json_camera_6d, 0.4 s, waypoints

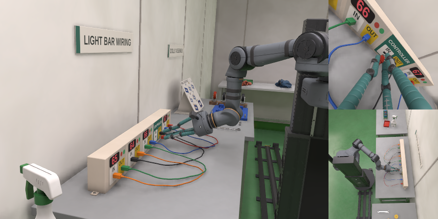R 13 111 1329, -90 30 32, -35 -93 -9, 20. Base. Camera 442, 4 -98 -21
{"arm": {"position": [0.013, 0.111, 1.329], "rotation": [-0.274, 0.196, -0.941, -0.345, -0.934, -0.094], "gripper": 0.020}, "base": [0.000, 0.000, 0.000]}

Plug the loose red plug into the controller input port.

{"arm": {"position": [0.005, 0.112, 1.331], "rotation": [-0.285, 0.199, -0.938, -0.344, -0.934, -0.094], "gripper": 0.010}, "base": [0.000, 0.000, 0.000]}
